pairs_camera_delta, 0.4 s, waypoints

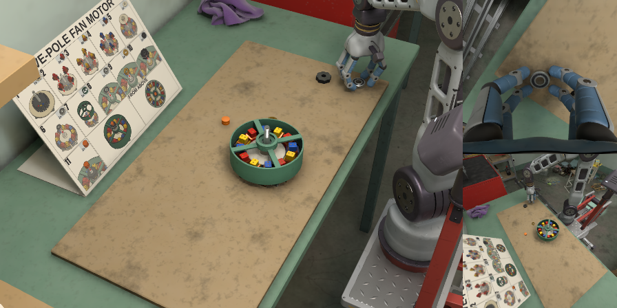R 326 -190 1591, 2 72 69, -96 20 -19, 30, tips 19 -23 146, 18 22 147, -18 23 146, -18 -22 147. Base. Camera 1005, -1 -72 -70

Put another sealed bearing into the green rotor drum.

position x=+0 y=+2 z=+3 rotation rx=-0.2 ry=-0.6 rz=-0.5 grip=-13 thumb thumb_x=+0 thumb_y=+6 thumb_z=+0 index index_x=+0 index_y=-8 index_z=+0 middle middle_x=+0 middle_y=-6 middle_z=+0 ring ring_x=+0 ring_y=+7 ring_z=+0 | base forward=+0 left=+0 turn_left=+0.0
